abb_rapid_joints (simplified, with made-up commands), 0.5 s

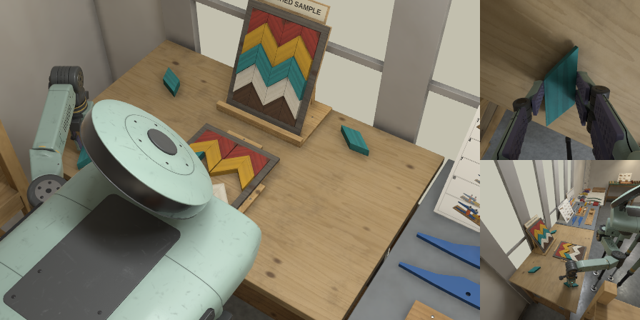R joints -112 102 85 79 79 97 0, 414 556 891, 0 0 -100, 52 -85 0, 41. Torso joints 586. Base. Camera -324 -541 2177, 54 40 -74, 57 -82 -3
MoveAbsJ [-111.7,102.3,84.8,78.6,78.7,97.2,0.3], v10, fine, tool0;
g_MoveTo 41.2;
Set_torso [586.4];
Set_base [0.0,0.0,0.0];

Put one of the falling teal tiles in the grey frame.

MoveAbsJ [-114.8,105.0,76.6,94.0,73.7,101.9,21.3], v300, fine, tool0;
g_MoveTo 36.5;
Set_base [-0.1,0.1,0.0];
